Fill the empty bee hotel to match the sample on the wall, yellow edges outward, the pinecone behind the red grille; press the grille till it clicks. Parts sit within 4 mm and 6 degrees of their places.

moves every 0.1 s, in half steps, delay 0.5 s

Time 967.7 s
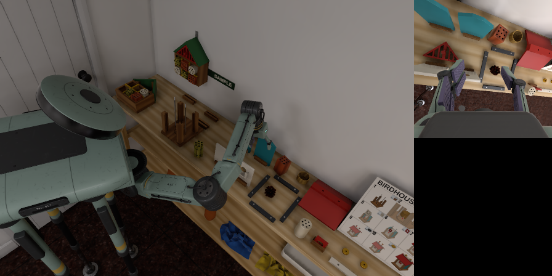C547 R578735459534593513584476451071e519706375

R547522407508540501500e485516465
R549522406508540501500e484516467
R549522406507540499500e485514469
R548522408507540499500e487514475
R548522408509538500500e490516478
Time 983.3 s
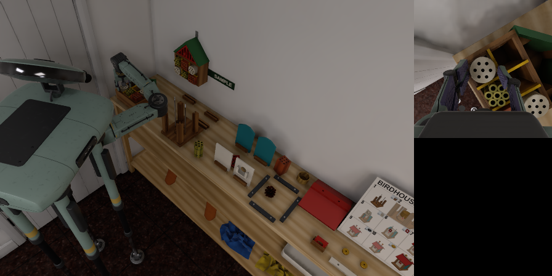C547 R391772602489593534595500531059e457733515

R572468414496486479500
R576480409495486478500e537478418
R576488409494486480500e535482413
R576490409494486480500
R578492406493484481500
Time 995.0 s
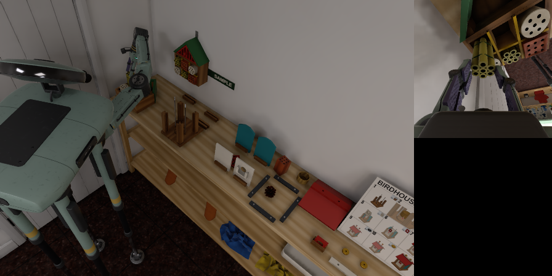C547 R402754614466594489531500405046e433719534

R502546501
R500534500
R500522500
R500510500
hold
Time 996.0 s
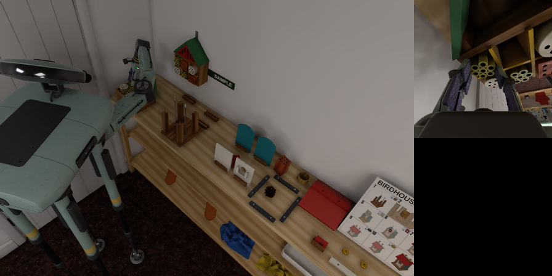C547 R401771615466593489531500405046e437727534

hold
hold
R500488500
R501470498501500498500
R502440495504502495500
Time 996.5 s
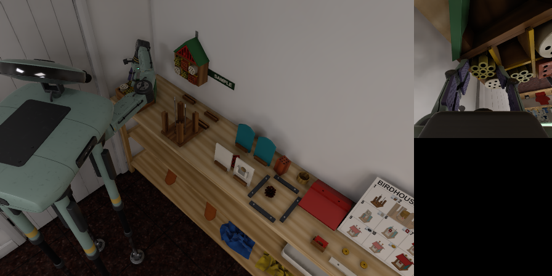C547 R401772615465593489531500405054e437728534

R508422488509506491517
R519420478514510484500e531440455
R528432467521514479500
R532446459524516476500
R535450452525518474500
R539450443521520477500e547456420
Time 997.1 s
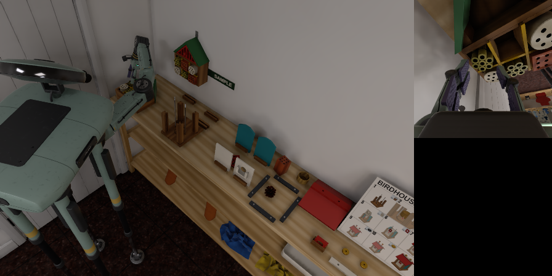C547 R402763614467594491530501405054e437725533

R545442435518524480500e547474420
R550436428516524483500e546494427
R552434425516524485500e541492424
R550438428515524487500e529476421
R544444437511522490500
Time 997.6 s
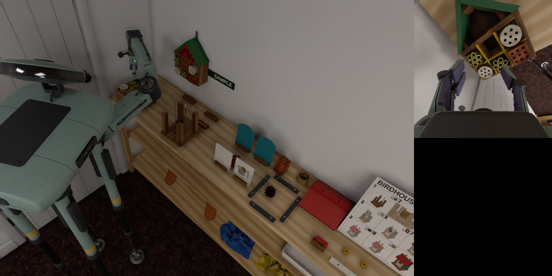C547 R409747604488598513518515403071e448710517

R532460453507516494500
R520474470503510497500
R510490487501504498500
hold
hold
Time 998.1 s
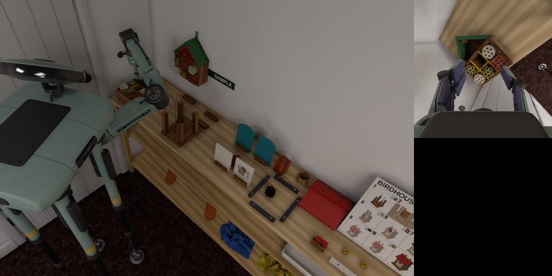C547 R422731586507595529500529404071e459704496

R500500500
B500500499
B501499495
B502497487
B504495477
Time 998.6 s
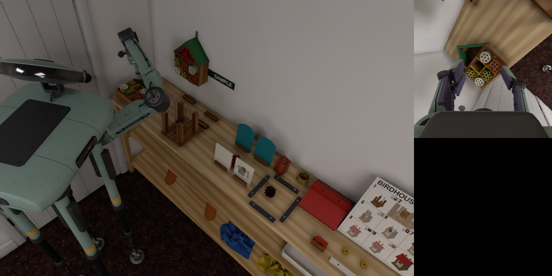C547 R426727580511594532495532406071e461701488

B505493466
B507491457
B508490449
B509488442
B509487434
B510485429
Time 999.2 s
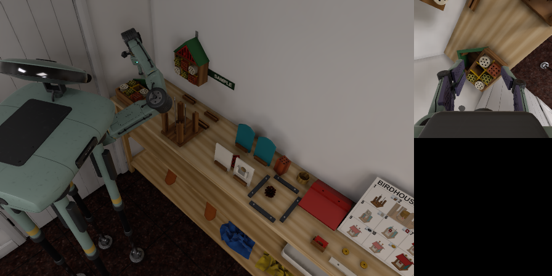C547 R433727579512594531492532406071e465701485

B511485426
B512484421
B512483419
B512483418
B512483419
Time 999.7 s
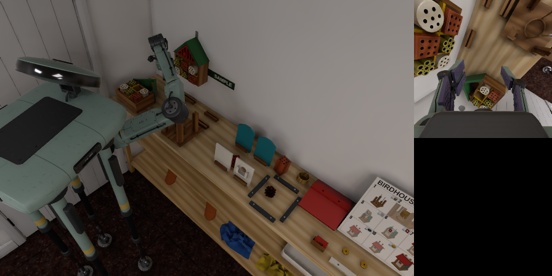C547 R471727567518594528474532409071e485701469

B512483420
B512484422
B511485426
B510486430
B509487437
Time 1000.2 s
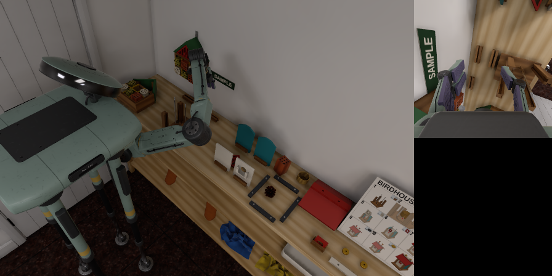C547 R522727536525594522450532420071e508701438

B508489446
B507490452
B506492460
B505494470
B504496480
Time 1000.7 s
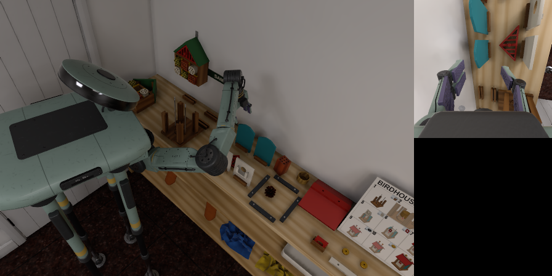C547 R564727489530594514428532438071e522701397

B502498490
hold
hold
hold
hold
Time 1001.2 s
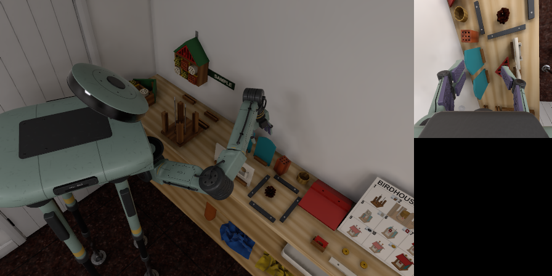C547 R578727464532594510420532449071e524701381

R510508502
R522516505499500502500
R542532510499500506500
R561546515499500508500
R575558519498500510500
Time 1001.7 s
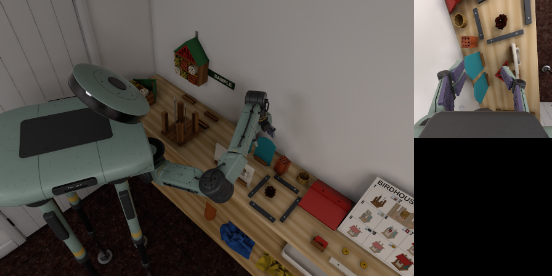C547 R580727461532594509419532450071e524701379

R582562522497502512500e542524557
R587566522496502514500
R585564521495500515500
R585570521493500521500
R577572519492502527500
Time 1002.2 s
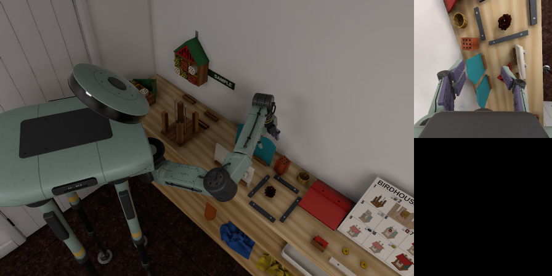C547 R588733463528596508418529450071e529705383

R559578516494502524500
R537576510495500515500e520536566
R520562505497500507500e511526534
R508538501
R503518499
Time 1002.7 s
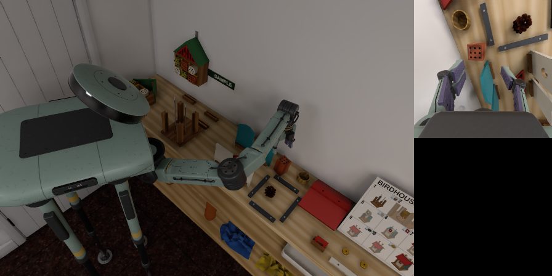C547 R609749468513599504415514450071e541713403

hold
hold
hold
hold
hold
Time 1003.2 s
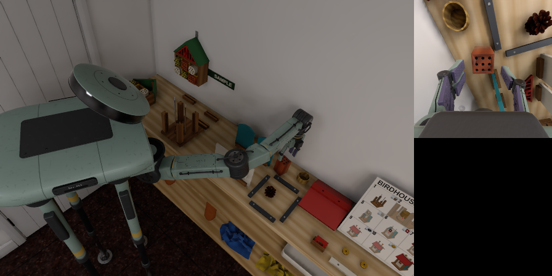C547 R618766471499600500413499450071e546721419

R499500502
hold
R499500502
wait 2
R500512500500498500491
R500524500
R500530500500498500500
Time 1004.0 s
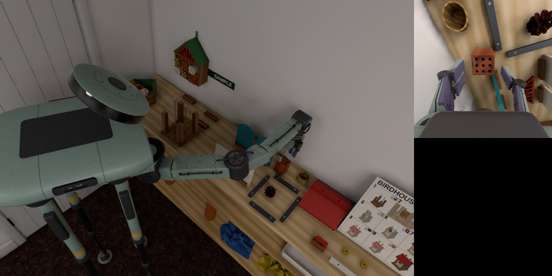C547 R618767471500600500413500450071e546722418

R499528502
R497518501
R498508499
hold
hold
R502500501500500500460
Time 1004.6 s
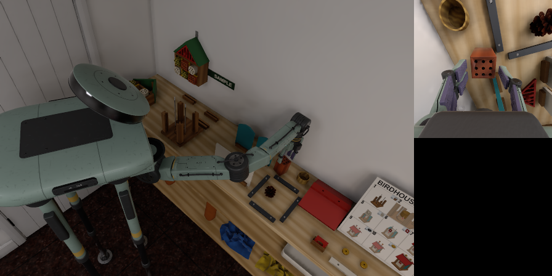C547 R618772471500600500414500449062e547725417

R502500501500500500460
R500500500500500500460
R500500500500500500460
R500500500500500500460
R500500500500500500490
R500500500500500500490
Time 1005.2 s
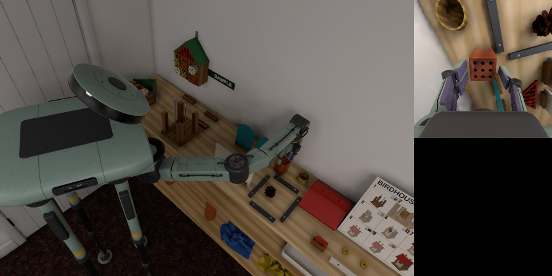C547 R618773471500600500414500449062e547725416

R500500500500500500490
hold
hold
hold
hold
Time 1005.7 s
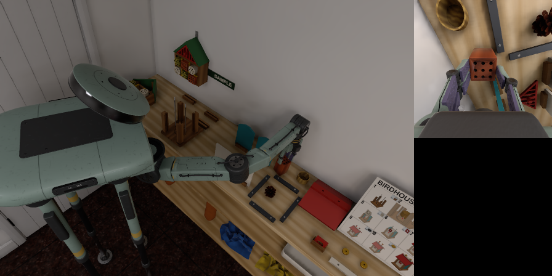C547 R618773471500600500414500449052e547725417

R500488500
R500472500
R501444498499496497500
R500420496501494494500e489456500
R501402492502490486500e482448481
R502394486505486478500e481444465
R503394484505482474500e475450454
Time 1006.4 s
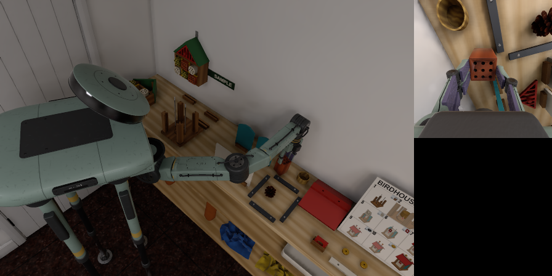C547 R618772471500600500414500449052e547725417

R500400485504480471500e474454451
R487402494502478470500e470456449
R471408506503476475500e470456456
R449416525502476481500e474464466
R431434541501480487500e489488482
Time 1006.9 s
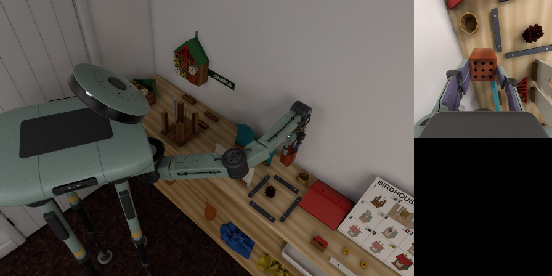C547 R619749468512599503419511442052e544714414

R420450556501482494500
R416464561500484500500
R412474563499484502500
R411480565499482502500
R410486567501482503500e499486517
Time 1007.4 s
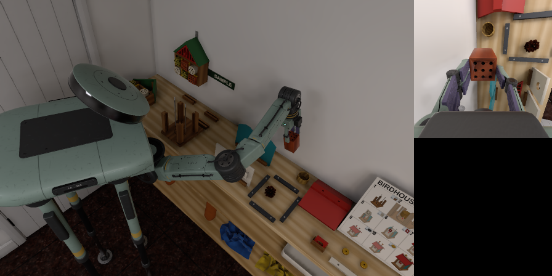C547 R611726470532594510437529428052e537703402

R411490565501482503500e498484519
R409492566501482503500e500486524
R411496565500482504500e502490529
R412498568501480503500e504492535
R412498568501480503500e503492537
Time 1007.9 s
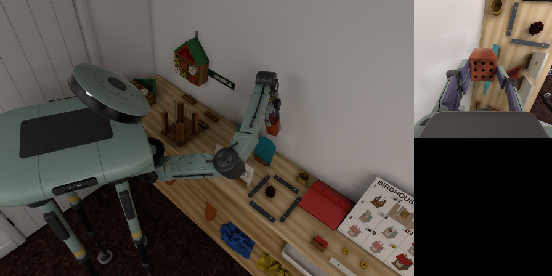C547 R589718486532594514450530419052e536701403

R417498563501482503500
R427500555501484503500e510506540
R447502540502488501500e517520536
R467502525500492500500e514518528
R487500509
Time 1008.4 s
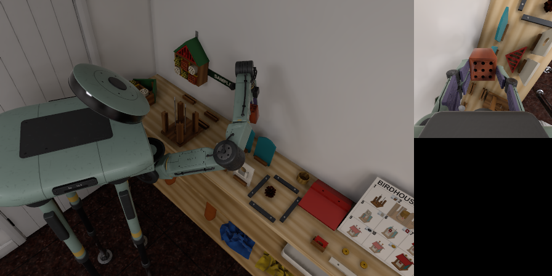C547 R565716503528594520464530412052e536697410

hold
hold
hold
B499500504
B496501514
